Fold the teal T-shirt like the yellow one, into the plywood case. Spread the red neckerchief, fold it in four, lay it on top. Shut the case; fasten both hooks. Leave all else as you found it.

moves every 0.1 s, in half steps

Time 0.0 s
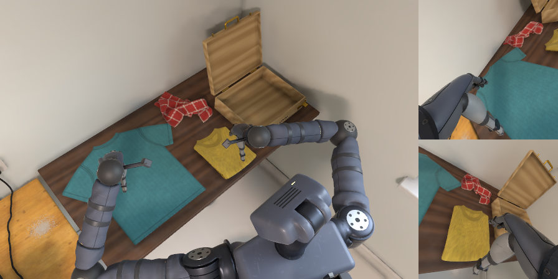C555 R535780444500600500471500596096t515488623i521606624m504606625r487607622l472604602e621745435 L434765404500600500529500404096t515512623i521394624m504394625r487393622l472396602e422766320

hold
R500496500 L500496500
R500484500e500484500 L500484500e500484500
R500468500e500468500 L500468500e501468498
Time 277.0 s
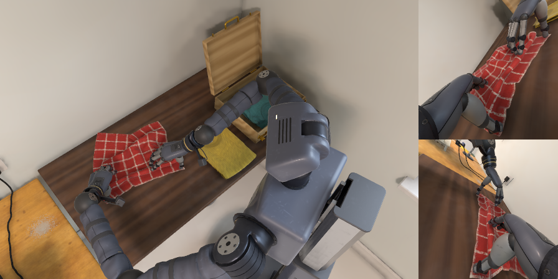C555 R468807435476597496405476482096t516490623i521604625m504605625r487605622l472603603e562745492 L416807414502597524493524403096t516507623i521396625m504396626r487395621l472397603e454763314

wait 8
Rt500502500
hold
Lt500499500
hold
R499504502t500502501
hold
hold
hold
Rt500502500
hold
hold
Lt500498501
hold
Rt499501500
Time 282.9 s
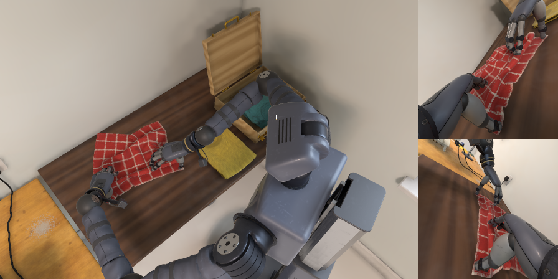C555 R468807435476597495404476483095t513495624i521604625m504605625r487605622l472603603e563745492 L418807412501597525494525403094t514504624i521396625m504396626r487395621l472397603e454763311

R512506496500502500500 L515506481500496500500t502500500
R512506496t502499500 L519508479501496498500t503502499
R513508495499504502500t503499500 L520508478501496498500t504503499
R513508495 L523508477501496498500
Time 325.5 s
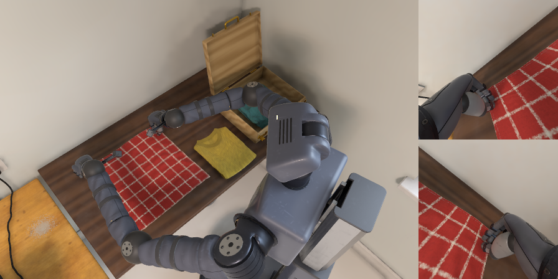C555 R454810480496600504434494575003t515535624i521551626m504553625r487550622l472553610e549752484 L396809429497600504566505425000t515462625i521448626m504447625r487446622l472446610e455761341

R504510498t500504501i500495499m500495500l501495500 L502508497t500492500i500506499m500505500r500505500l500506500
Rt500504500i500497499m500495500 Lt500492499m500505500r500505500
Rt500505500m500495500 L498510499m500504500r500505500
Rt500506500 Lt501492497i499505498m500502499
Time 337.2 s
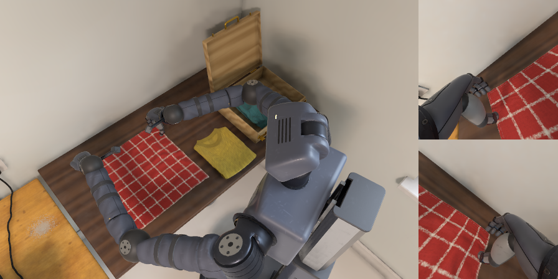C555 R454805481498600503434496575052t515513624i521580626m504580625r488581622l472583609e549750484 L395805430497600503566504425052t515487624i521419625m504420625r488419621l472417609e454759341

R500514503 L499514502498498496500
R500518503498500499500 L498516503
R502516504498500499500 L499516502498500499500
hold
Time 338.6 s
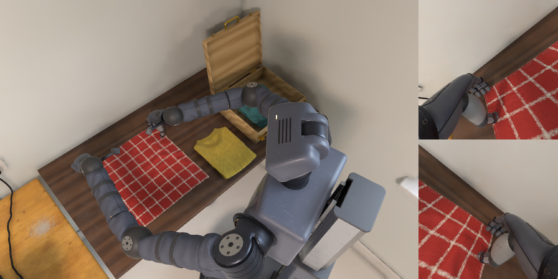C555 R454810481499600502434498575053t514513624i521580626m504580625r488581622l472583609e549752484 L395810431499600502567502426052t515487624i521419625m504420625r488419621l472417609e455759344

Rt501501501 L500508500
R502508501 L500510500
R500510500
L498510499
Rt502500500 Lt501499501
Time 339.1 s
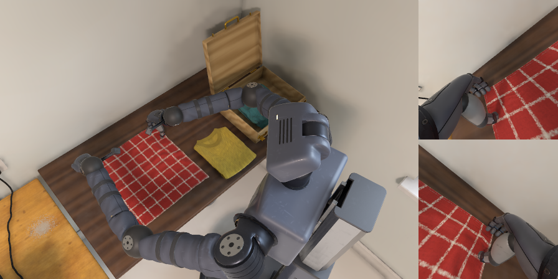C555 R454810481499600501434498575052t514514625i521580626m504580625r488581622l472583609e549752483 L395810431499600502567502426052t514487624i521419625m504420625r488419621l472417609e455759345

hold
hold
R502510501t501508500i500491500m500492500r500492500l500490500 Lt501491500i500508500m500508500r500508500l500508500
R503510500t501512500i500488500m500488500r500488500l500487500 L500510497t501488500i500512500m500512500r500512500l500512500
R503510500i500487500m500488500r500488500l500487500 L501510496i500512500m500512500r500512500l500512500
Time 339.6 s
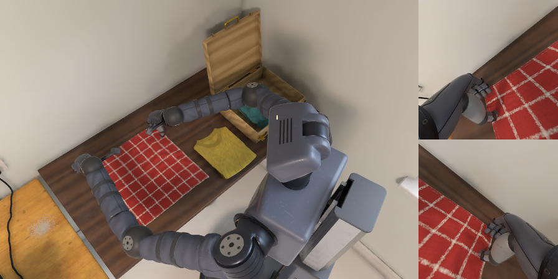C555 R454810481499600501434498575038t514519625i521571626m504572625r488572622l472572609e549752483 L396810430499600501567501426038t515482625i521428625m504429625r488428622l472427609e455759345

R502510501t501512500i500494500m500490500r500489500l500494500 L501510496t500488500i500511500m500510500r500510500
R502510501t501510500i500494500m500495500r500494500l501495500 L501512498t500489499i500505500m500505500r500505500l500505500
R502512501t501505500m500496500r500496500 L501512498t500494499i500504500m500503500r500504500l500504500
R502512501t501506499 L500512497t500493499
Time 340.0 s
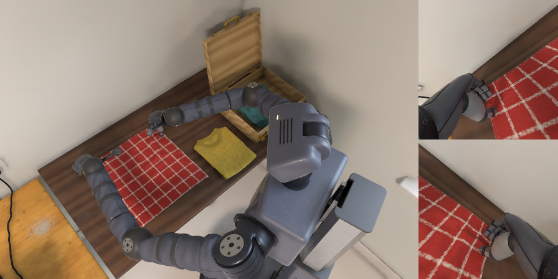C555 R455810480499600501434498575023t514526625i521564626m504564625r488564622l473566609e549753484 L396810430499600501567502426024t515474624i521436625m504436625r488436622l472433609e455760344

R503512500t502515496i500492498m500496499r500493500l500494500 L500510497t501491498i500504499m500502499r500506500l500506500
R503510500t503526491i500487495m500493497l500494500 Lt502478493i500511497m501506498
R502510501t503525491i500487495 L501510498t504466487i500517494m501509497r500505500l500505500
Rt501510496i500495498m500497499r500497500l500497500 L501508498t503475489i500513495
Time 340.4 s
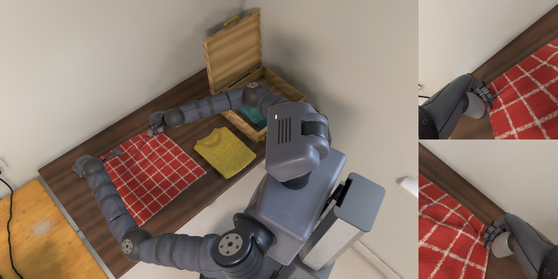C555 R455810480499600502434498575000t516546619i521554622m504557622r488558622l473560609e550753484 L396810429499600502567502426000t516454619i521445623m505442623r488441622l472439609e455761343

R503504500t500498502i500500501m500500502 Lt501491497i500506498r500503500l500503500
R501506498t500495503i500501501m500501502r500498500l500498500 L500508497t500501501i499504499m500502500r500503500l500503500
R500508500t500494503i500501501r500498500l500498500 L498508499t500506503i499502500m500500501r500503500l501503500
Rt500495502r500497500l500497500 Lt500508504i500501500r500503500l501503500
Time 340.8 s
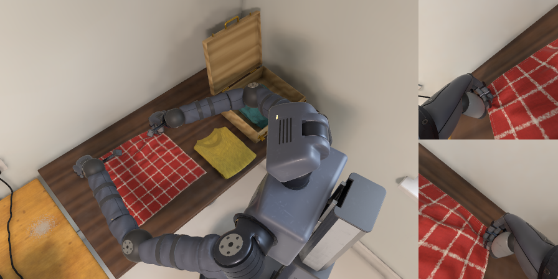C555 R455810480498600502434497575000t516542621i521555624m504557624r488555622l472557609e550753484 L397810429499600502567502425000t515454619i521445623m505444623r488445622l472442609e455761342

Rt500494502i500501501 Lt500508504i500500501m500499501
Rt500493502i500502501m500501501 Lt501507503i500499501l500502500
Lt500505502i500498501r500501500
Rt500493502 Lt500504501i500498501m499499501r500501500l500501500
Ri500502501m500501501 Lt500504501
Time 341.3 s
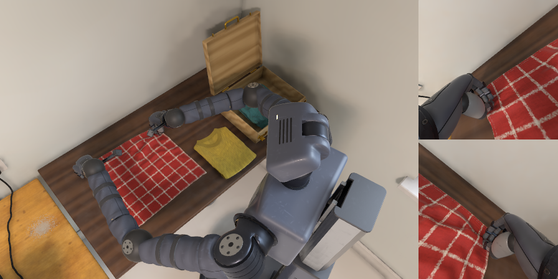C555 R455810480498600502434497575001t516540622i521555624m504557624r488553622l472556609e550753484 L397810429499600502567502426001t515461622i521446624m504444624r488447622l473445609e455761342

R500506500t499492502i500504501m500503501r500502500l500502500 L500506497t500506502i500496502m500497502r500499500l500498500
R500498500t499486503i500510502m500509502r500509500l499510501 L500498497t500512502i500489502m500490502r500490501l499491501
R500492500t500481502i500517501m500515501r500520500l498517501 L498492499t500518502i500481501m500485501r500482500l499481501
R500488500t500482501i500517500m500515500r500517500l500519500 L497488500t500517501i500481500m500486500r500479500l499484500
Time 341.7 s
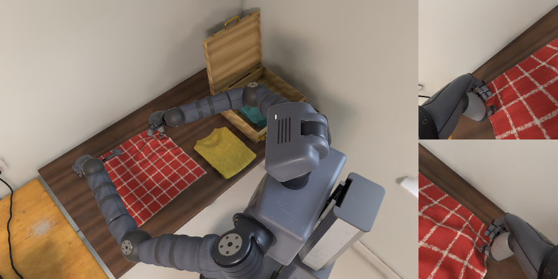C555 R455809480499600502434498575028t515525624i521568626m504568626r488567622l471568610e550753484 L396809429499600502567502426027t515475624i521432626m504433625r488434622l471432611e455761342

R500486500t500489500m500511500 L498486499m500488500l501487499
R500490500r500507499l502508499 L498490499i500495500l501492499
R499494502 L500494500
R499494502 L499494502t500501500m500499500
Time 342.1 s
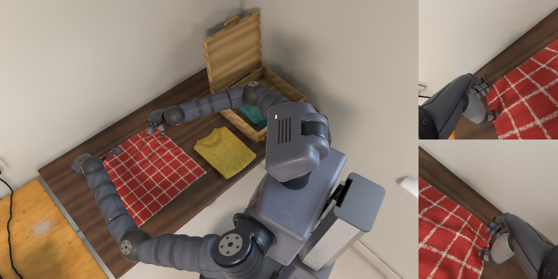C555 R455807480499600502434498575044t515517624i521576625m504576626r488576621l473579609e550752484 L396807429499600502567502426043t515482624i521424625m504424625r488424622l472422609e454760342

R499496502r500501500 L499494502
R499496502 L499494502
R498496503 L499496502
R498496503 L496498502
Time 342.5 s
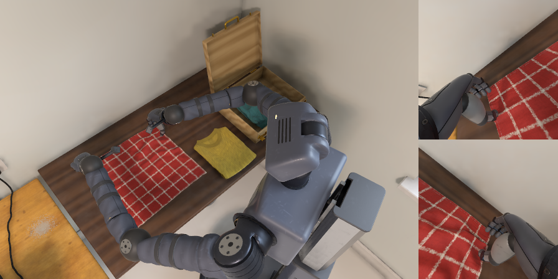C555 R455806481499600502434498575044t515517624i521576625m504576626r488577621l473579609e550751484 L396806430499600502567502426044t515483624i521424625m504424625r488424622l472421609e454759342

R498498503 L496498502
R498498503500498500500 L496498502
R498498503 L498498503499502502500
R497498505 L497498505
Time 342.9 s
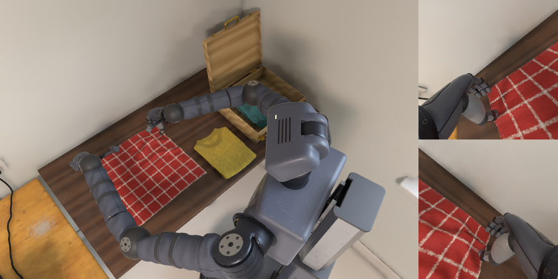C555 R454806481499600502433498574044t515517624i521576625m504576626r488577621l473579609e550751484 L395806430499600501566502425044t515483624i521424625m504424625r488424622l472421609e454758343

R497498505
hold
hold
hold
R500506500 L499506502
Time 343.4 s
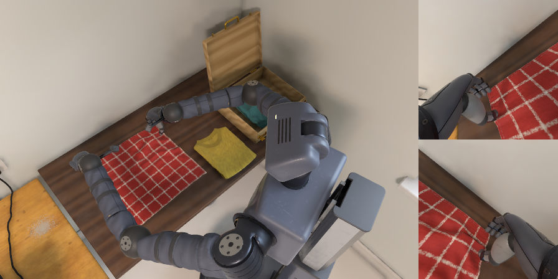C555 R454806482499600502433498574044t515517624i521576625m504576626r488577621l473579609e549751484 L395806430499600501566502425044t515483624i521424625m504424625r488424622l472421609e454758344

R500512500 L499510504
R501514498500502500500 L498512506
R500512497 L497512505502498501500
R500508497
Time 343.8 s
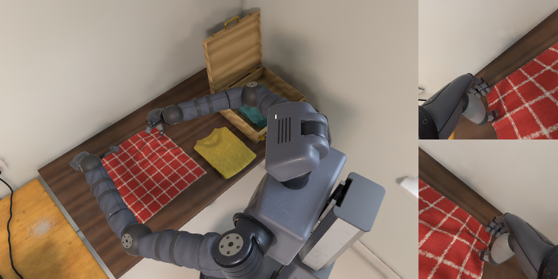C555 R454808482499600502434498575044t515517624i521576625m504576626r488577621l473579609e549752484 L394808432498600502567502425044t515483624i521424625m504424625r488424622l472421609e455758346

L502502501
R502500501
hold
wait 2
R500502500 L500502500
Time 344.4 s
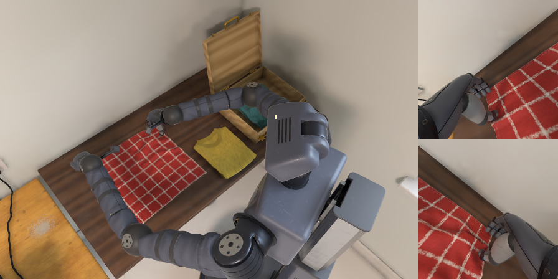C555 R454809482499600502434498575044t515517624i521576625m504576626r488577621l473579609e549752484 L394808432498600502567503425044t515483624i521424625m504424625r488424622l472421609e455759346

R500504500 L500504500
R500506500 L500504500
R500506500 L500504500
R500506500 L500504500
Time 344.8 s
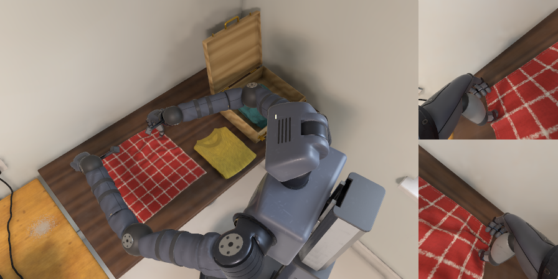C555 R454810482499600502434498575044t515517624i521576625m504576626r488577621l473579609e549753483 L394809432498600502567503425044t515483624i521424625m504424625r488424622l472421609e455759346

R500506500502500501500 L500506500
R500508500 L500506500
L500508500
L500510500
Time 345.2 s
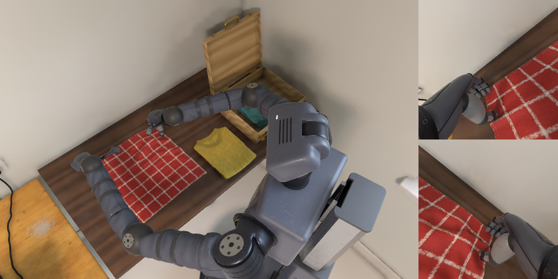C555 R454810482498600502434497575044t514517624i521576625m504576626r488577621l473579609e549753483 L394810432498600502567503425043t515482624i521424625m504424625r488424622l472421609e455759346

Rt501500501
Lt500501500
Rt502500501
Rt502500500
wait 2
R499510502t501505500i500496500m500494500r500495500l500495500 L497508500t501496500i500505500m500505500r500506500l500504500
R498510503 L496508502
R497508505i500496500m500494500l500495500 L495510504i500505500m500505500r500506500l500504500
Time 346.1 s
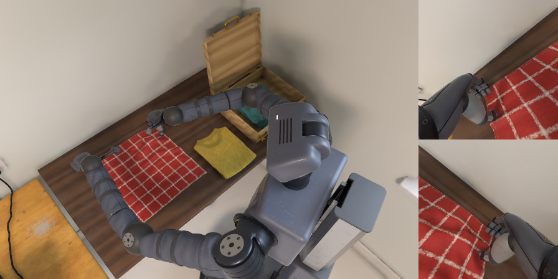C555 R454810482498600502434497575040t514518625i521573625m504572626r488573621l473575609e549753483 L394810432498600502567502425039t515481624i521427625m504427625r488428622l472424609e455759347

R495508507t501505500i500496500m500494500r500496500l500495500 L494510505502500501500t500496500i500505500m500505500r500506500l500504500
R495510507502500501500t501505500i500496500m500494500r500496500l500495500 Lt500496500i500505500m500505500r500506500l500505500
R495508507t500505500i500496501m500494500r500496500l500495500 L495510504502500501500t500495500i500505500m500505500r500506500l500505500
R495510507503500502500t501506500i500496501m500494500r500496500l500495500 L493510503i500505500m500505500r500506500l500505500
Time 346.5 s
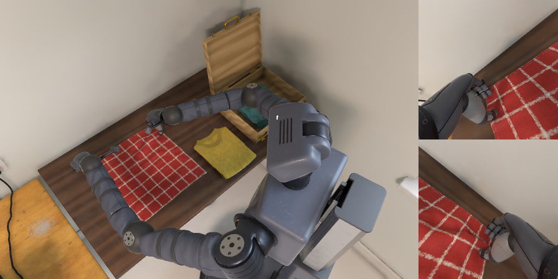C555 R453809482498600502434497575031t515521625i521569625m504565626r488568621l473570609e549753483 L394810433498600502567503425032t514480624i521433625m504433625r488435622l472430609e456758348

R495510507t500506500i500495500m500494500r500496500l500495500 L495510504502500501500t501495500i500505500m500505500r500506500l500505500
R495510507503502502500t501507500i500493500m500494500r500496500l500495500 L495510504503500502500t500494500i500505500m500505500r500506500l500506500
R495510507503502502500t501507500i500493500m500494500r500496500l500495500 L494510505503500502500i500506500m500505500r500506500l500506500
R497510505503500502500t500507500i500494500m500494500r500496500l500495500 L494510505503500502500t501494500i500506500m500505500r500506500l500506500
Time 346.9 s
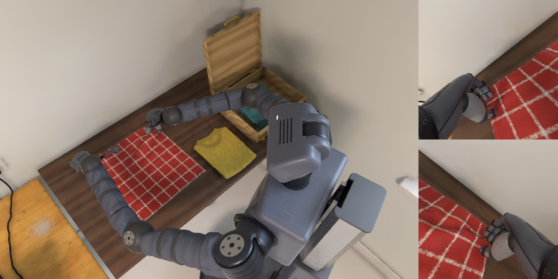C555 R452809483496600504434494575019t515526625i521562626m504558626r488564621l473563609e548753483 L393809434497600504566505425022t514477625i521439626m504439626r488442622l472436609e456758348

R495510507505500503500t500507499i500493499m500494499r500496500l500495500 L495510504505500503500t501493500i500506500m500506500r500506499l500506500
R497510508505500503500t500507499i500493499m500494499r500496500l500495500 L496510502505500503500t501493500i500506500m500506500r500506499l501506500
R497510505505500503500t500507500i500494500m500494500r500496500l500495500 L495510504504500505500t501493500i500506500m500506500r500506500l501506500
R497508505507500505500i500495500m500495500r500496500l500495500 L495510504505500506500t500493500i500506500m500506500r500505500l500506500
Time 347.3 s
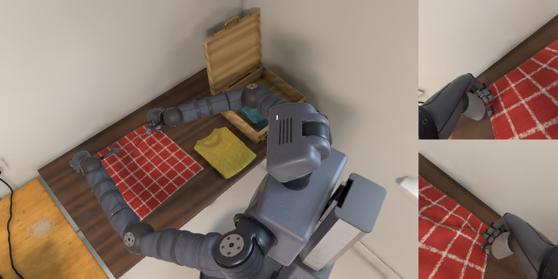C555 R451809484493600507434490575005t515533624i521554625m504551626r488559621l472557609e549754483 L392809435494600507566510425009t515471625i521446626m504446626r487450622l473444610e456759348

R497510505508500506500t500505500i500495500m500496500r500496500l500495500 L496510502507500507500t500493500i500507499m500506500l500506500
R499510504507500505500t501507500i500494499r500496500l500495500 L494510501t500493499m500506499l500506500
Rt501507500r500495500l500495500 Lt500493500
R499512504t501508499r500495500 L497510500502500501500t500493500
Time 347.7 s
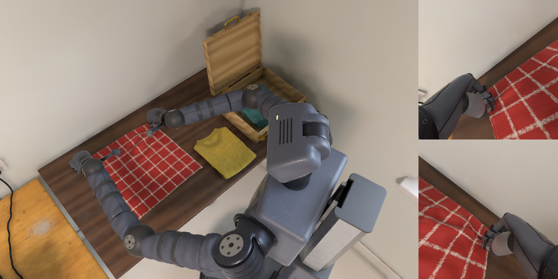C555 R451809485490599511434485574000t515537626i521550626m504549626r488554621l472551609e550754483 L391809435491599510566514426000t515465625i521452625m504453625r487453621l472451610e456761346

Rt501512496i499494498m501496498r500493500 Lt500492500m500501500
Rt503526489i498485494m501492496 Lt500491499
R498510503t505538479i497478489m501488493 Lt500491499
Rt506542477i496477488m501488493 Lt501488496i499504499m500503499
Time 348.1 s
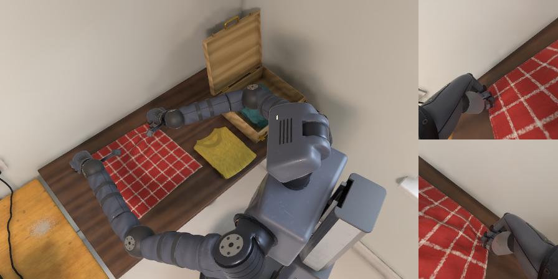C555 R451809485490599511434485574000t515539625i523549625m504548626r488547622l472549609e550755483 L392809435490599511565515426000t514460626i521451625m504453626r487453621l472452610e456761346

Lt503474488i498512495m501507496
Lt505459479i497522489m501511493
L497508500t506458477i498523488
Li499523488
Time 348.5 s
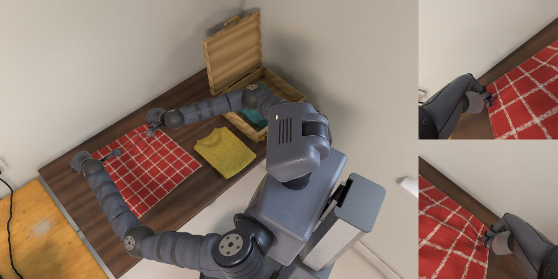C555 R451809485490599511435485574000t514540624i522551626m505549626r488547621l472549609e549755483 L391810435490599511565515426000t514455625i521450625m506453626r487453621l472452610e456761346

R502504501t505534482i496480491m500490494r500503501l500502500 L499502502t505466482i498519491m499509495r500498501l499497500
R502498501t503515492i498497497m499504498r500508500l498510501 L500492500t502489494i499504497m498496499r499488501l497489501
R502494501t501489500i499515500m500519499r499520502l499521501 L498486499t501515500i500485500m499484500r499478501l498478501
R500490500t502478501i499520501m501521501r499524500l500522500 L500484500t502525501i501481500m500476500r499477500l501476500
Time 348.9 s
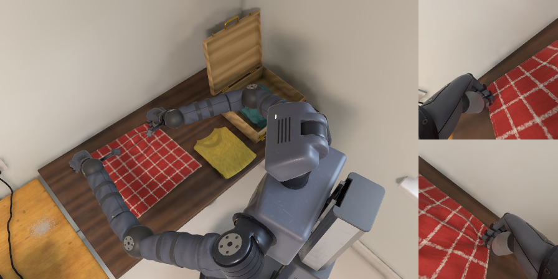C555 R451809485490599511435485574000t514543622i522554626m503555625r487555622l470559610e550754483 L391808435490599511566515426000t514455623i522446626m503448625r487442622l470441611e456761345

R500490500t502474502i499519500m502519500r500518500l501513499 L500486500t501525501m500481500r501485499l502484499
R500492500t500485501i499512500m501510500l501508499 Li499488499m501488500r501493499l502493499
R499494502498500499500t500496500i500505499r501503499l501504499 L499496502498500499500i499495499m501495500l501498499
R499494502497500498500 L498496503497500498500
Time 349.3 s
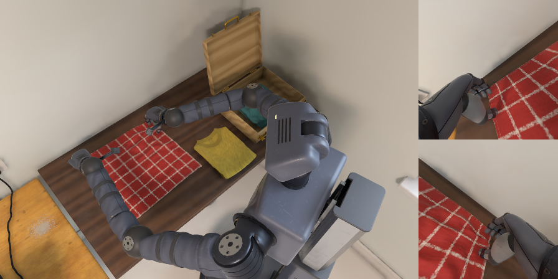C555 R451807485490599511434486574039t515519625i521573626m504573625r487573622l472574609e550754483 L391806435491599511566514426036t515479624i521428625m504428625r487427622l472425610e455760345

R498494503497500498500 L497496505498500496500
R497496505495500497500 L495498507496500495500l500499500
R497496505496500495500 L494498508493500495500
R497494505496500495500 L494498508493500495500
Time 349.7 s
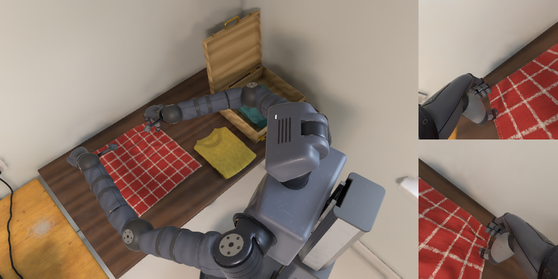C555 R450806486493599508434490575039t515520625i521574625m504573625r488574621l472575609e549752483 L390806436494600507566510425038t515480624i521427625m504427625r487427622l472424609e455757350

R495496507493500495500 L494498508493498495500
R495498507492500494500 L492498509493498495500
R495498507493500493500 L489498512493500493500
R494498508493500493500 L491498513493500493500
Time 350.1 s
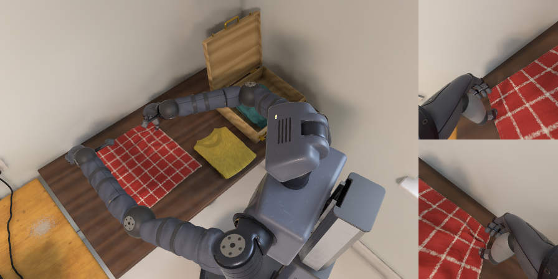C555 R449806487498600502434497575039t515520625i521574625m504573625r488574621l472575609e547751483 L388806438499600502567502426038t515480624i521427625m504427625r487427622l472424609e456750359

R494498508495500494500 L496498509493500495500
hold
R500500500498500499500
L498500499
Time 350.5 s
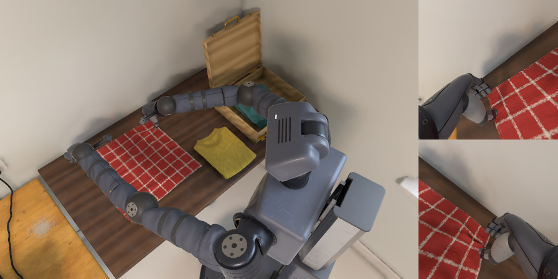C555 R449805488501600499434501575039t515520625i521574625m504573625r488574621l472575609e545750482 L388805439501600499567499425038t515480624i521427625m504427625r487427622l472424609e458745365

hold
hold
hold
R500506500 L501506498
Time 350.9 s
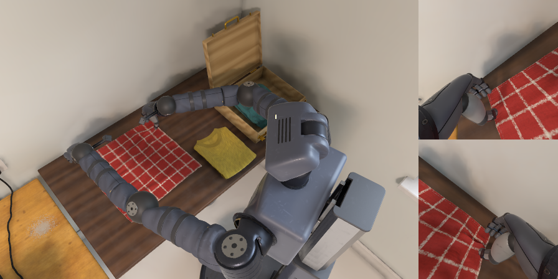C555 R449805488501600499434501575039t515520625i521574625m504573625r488574621l472575609e545750482 L388805440501600499567499426038t515480624i521427625m504427625r487427622l472424609e458745365

R502512501502500501500 L503512500
R500514503 L503514500
R499514504 L503512502
L502508501500502500500
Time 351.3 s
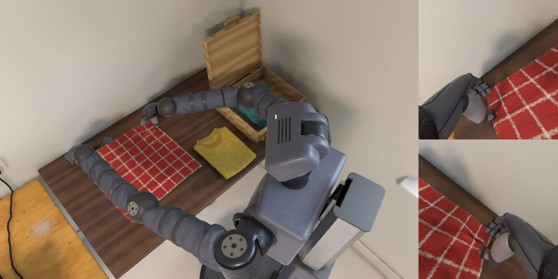C555 R449808489501600500434501575039t515520625i521574625m504573625r488574621l472575609e545752482 L388808439501600499567499426038t515480624i521427625m504427625r487427622l472424609e459746366

hold
hold
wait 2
R500500500
R500504500 L500504500
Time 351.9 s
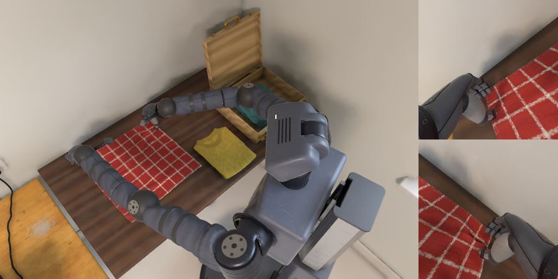C555 R449809489501600500434501575039t515520625i521574625m504573625r488574621l472575609e545752482 L388809440501600499566499425038t515480624i521427625m504427625r487427622l472424609e459745367

R501508498 L500506500
R501510498 L500506500
R500510500 L500508500
R500510500 L502508501
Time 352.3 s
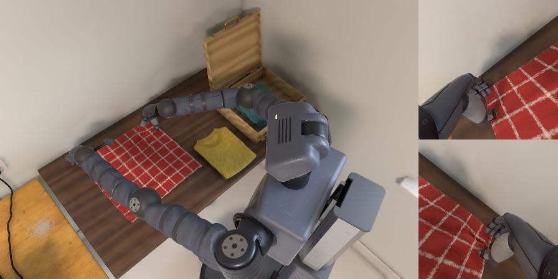C555 R449810489500600500434500575039t515520625i521574625m504573625r488574621l472575609e545752481 L388810439500600499566499425038t515480624i521427625m504427625r487427622l472424609e460744369

R500510500500500500500 L500510500
R502512501m499500500 L500512500
L501512498i500499501
Ri499499500 Lm500499501
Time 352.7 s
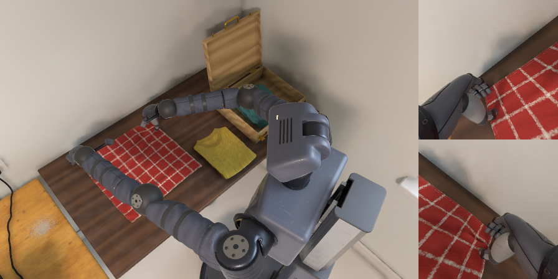C555 R449810489500600500434500575039t515520625i521574625m504573625r488574621l472575609e545752481 L388810440500600500566500425037t515480624i521428625m504427625r487427622l472424609e461742370

hold
Rt500501499 L501514498
hold
Li500497501m500498501
R500512500i501500500m501500501
Rt500503501i501496500m501497501r500496500l500495500 Lt500496500i500503500m500503500r500504500l500504500
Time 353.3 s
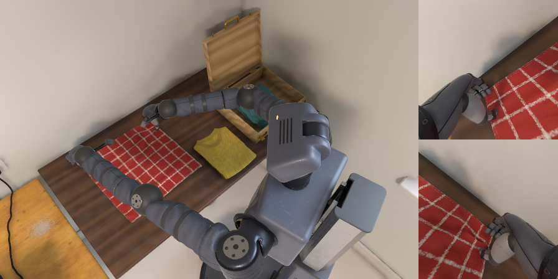C555 R449810489499600501434499575037t515521624i520573625m504573625r488574621l472575609e545753481 L388810440500600500566500425037t515480624i521428626m504428625r487427622l472424609e461742370

Ri501495500m500495500l500494500 Li500505500m500505500r500505500l500505500
R501514498t500503501i500495500m500495500r500496500l500494500 L502514497t500496500i500506500r500505500l500505500
Rt500505500i500495500m500495500r500496500l500495500 Lt500496500m500505500r500505500l500505500
Rt501505500i500495500m500495500r500496500l500495500 Lt500496500i500506500m500505500r500505500l500505500
